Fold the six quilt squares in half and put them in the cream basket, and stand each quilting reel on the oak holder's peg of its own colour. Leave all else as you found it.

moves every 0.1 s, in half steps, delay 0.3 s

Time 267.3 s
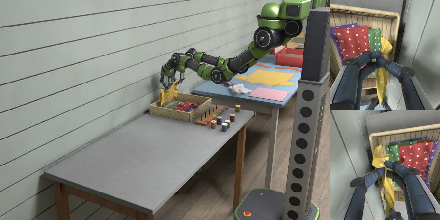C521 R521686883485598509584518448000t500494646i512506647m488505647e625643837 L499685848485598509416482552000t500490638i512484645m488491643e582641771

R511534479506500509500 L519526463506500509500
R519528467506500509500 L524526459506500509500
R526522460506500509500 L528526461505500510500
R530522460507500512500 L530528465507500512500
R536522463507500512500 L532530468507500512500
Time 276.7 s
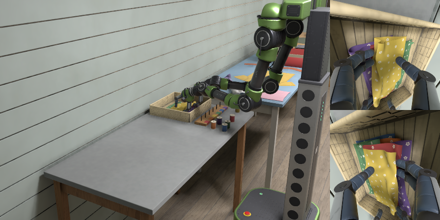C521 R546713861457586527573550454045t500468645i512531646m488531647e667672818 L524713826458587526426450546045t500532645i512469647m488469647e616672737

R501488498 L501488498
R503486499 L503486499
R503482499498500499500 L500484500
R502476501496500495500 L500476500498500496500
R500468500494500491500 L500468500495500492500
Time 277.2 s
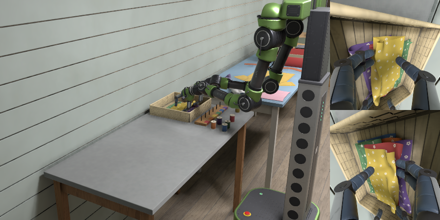C521 R546711861457586527573550455045t500468645i512531646m488531647e667672818 L524711826458587526426450546045t500532645i512469647m488469647e616672737

R500458500491500487500 L500458500491500487500
R500452500489500481500 L500452500488500482500
R500444500485500476500 L500444500485500476500
R498440499482500472500 L502440501482500472500
R499436497481500471500 L503436499482500469500
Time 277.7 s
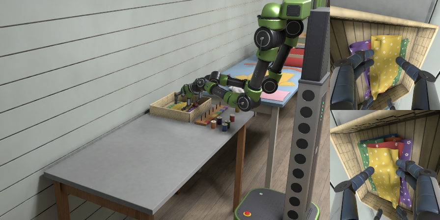C521 R546707861461589524575546453045t500468645i512531646m488531647e665671819 L524707826461589524425454547045t500532645i512469647m488470647e615671738

R501436498482500469500 L503438499480500468500
R504442498480500468500 L502442497480500468500
R504450498482500469500 L504450498481502471500
R504462498482500472500 L504460498484502473500
R504470498485500479500 L503470499485500479500
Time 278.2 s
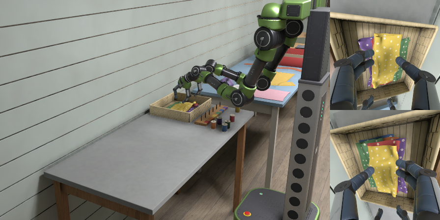C521 R546695861478597513582525449045t500468645i512531646m488531647e654667822 L524695826479597513418475551045t500532645i512469647m488470647e607667747

R504480498488500482500 L503478499488500482500
R501484498493500488500 L503486499491500487500
R501492498495500492500
L501496498
hold
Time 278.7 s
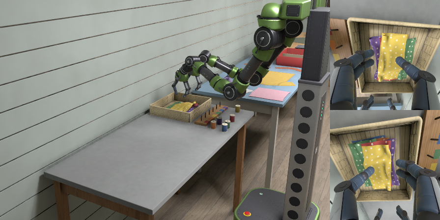C521 R547688861497600502585504447045t500468645i512531646m488531647e643660827 L525687826496600502415496553045t500532645i512469647m488470647e598661755

hold
hold
R517498496t500498500i500501500m500501500 L495496478500494500500
R533500493 L489492455500490500500
R555500488500502500500 L481488423500484500500
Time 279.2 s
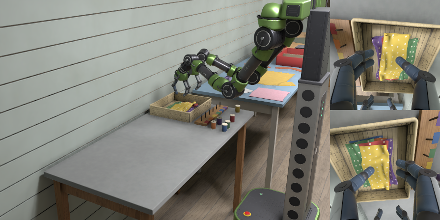C521 R547687861500600500585500447045t500468645i512531646m488531647e641659827 L525686826500600500415500553045t500532645i512469647m488470647e596659757

R572502485500504500500 L476484404500480500500
R580502483500506500500 L473484390500476500500
R583504482500506500500 L476484387500474500500
R583506482500506500500 L477486385500474500500
R583508482 L478486386498474499500
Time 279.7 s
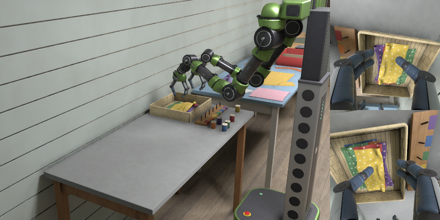C521 R556687859500600500584500446048t500467645i512532646m488532647e646663826 L522685814500600500411500545045t500532645i512469647m488470647e597661752

R584508480500504500500 L478488386498474499500
R584508480500504500500 L481490385497474501500
R584510480501506498500 L481492385499474502500
R582510479501506498500 L484496385499474502500
R582510479499506497500 L486496386500474500500
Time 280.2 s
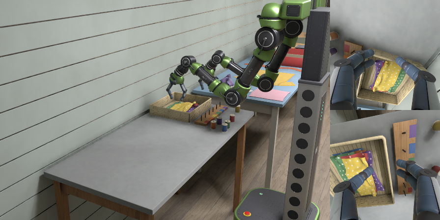C521 R573688855499600500582501443048t500467645i512532646m488532647e661669822 L517682790500600500404500528045t500532645i512469647m488470647e598665743

R582510479 L491498385498474499500
R581510481498504499500 L496498385498476499500
R581512481500504500500 L501500384498476499500
R581512481500504500500 L507498383499476502500
R582514479 L512498382499474502500
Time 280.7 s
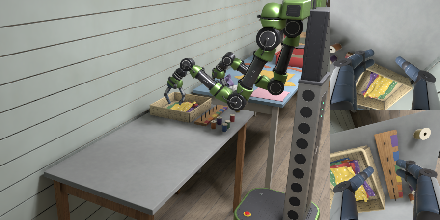C521 R590691852500600500580500440048t500467645i512532646m488532647e676673817 L514681766500600500400500509045t500532645i512469647m488470647e600668734

R581514478 L517498382499474502500
R582516477500502500500 L521500383498474499500
R581518478 L524498382498474499500
R579520477 L527498384498476499500
R571518479 L526498398500478500500
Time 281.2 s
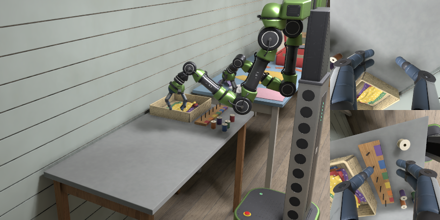C521 R606694848500600500579500438048t500467645i512532646m488532647e693675812 L515681742499600500400499491045t500532645i512469647m488470647e604670726

R559514483 L524498415500482500500
R544510488 L517500440500486500500
R529508492 L513500458
L507500478497496501500
R508502498500502500500
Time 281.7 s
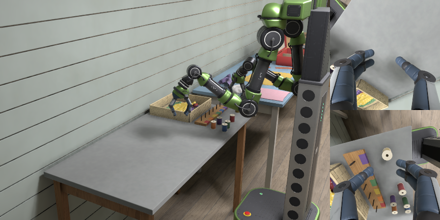C521 R621697843499600500578501438048t500467645i512532646m488532647e710672805 L520681720500600501403500475045t500532645i512469647m488470647e610672721

hold
L503498499
hold
hold
hold
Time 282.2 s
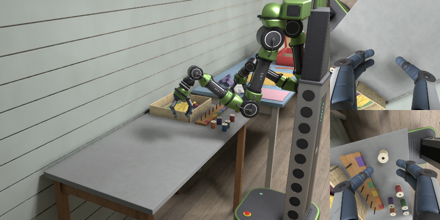C521 R624698843500600500578500437048t500467645i512532646m488532647e714671804 L521681716500600500404500473045t500532645i512469647m488470647e611672719

R499512502
R497526505
R496544507
R497558508
R498566506
R500568504
R501560503
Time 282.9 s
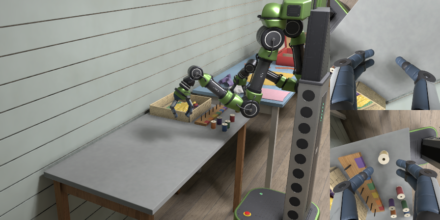C521 R623700843500600500578500437048t500467645i512532646m488532647e714671803 L521681716500600500404500473045t500532645i512469647m488470647e611672720

R502550501
R503536499
R503524499
hold
R503506499
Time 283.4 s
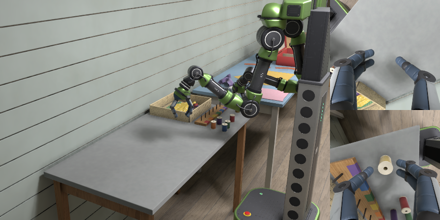C521 R622714844500600500578500437048t500467645i512532646m488532647e716671802 L521681716500600500404500473045t500532645i512469647m488470647e611672720

hold
hold
hold
Rt500504500i500496500m500496500
Ri500495500m500495500
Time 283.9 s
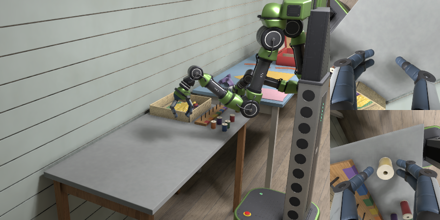C521 R622718844500600500578500437048t500467645i512532646m488532647e717670802 L521681716500600500404500473045t500532645i512469647m488470647e611672720

Rt500504500m500495500
Rt500504500i500495500m500495500
Rt500504500i500495500m500495500
Rt500504500i500495500m500495500
Rt500504500i500495500m500495500
Rt500504500i500495500m500495500
